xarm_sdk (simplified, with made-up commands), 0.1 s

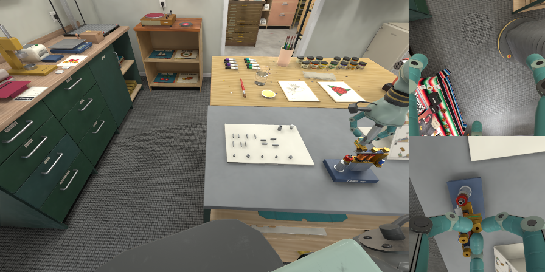R 316 -640 152, 0 -1 -100, 54 -84 0, 15, tips 0 -16 132, 13 8 133, -13 7 132. L 336 442 398, 0 0 -100, 0 -100 0, 142, tips 0 82 147, 71 -41 147, -71 -41 147. Base. Head -18 45. Camera 101 -26 565, 67 -22 -71, -31 -95 0
right.set_servo_cartesian([316.3, -640.5, 151.6, 179.8, 0.2, 32.6])
right.set_gripper_position(87)
right.move_thumb(0.0, -15.5, 132.1)
right.move_index(13.3, 7.8, 132.7)
right.move_middle(-13.0, 7.3, 131.9)
left.set_servo_cartesian([335.8, 442.4, 397.8, 180.0, 0.1, 0.1])
left.set_gripper_position(850)
left.move_thumb(0.0, 82.0, 146.6)
left.move_index(71.1, -41.0, 146.5)
left.move_middle(-71.1, -41.1, 146.5)
base.move(0.0, 0.0, 0.0)
head.move(-18.1, 45.0)

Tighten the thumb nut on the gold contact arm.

right.set_servo_cartesian([316.3, -640.3, 151.6, 180.3, 0.4, 66.6])
right.set_gripper_position(96)
right.move_thumb(0.0, -15.1, 132.0)
right.move_index(14.3, 7.8, 132.7)
right.move_middle(-13.5, 7.9, 132.4)
left.set_servo_cartesian([335.6, 442.6, 397.8, 179.9, 0.0, 0.1])
base.move(0.1, 0.1, 0.0)
head.move(-18.0, 45.0)
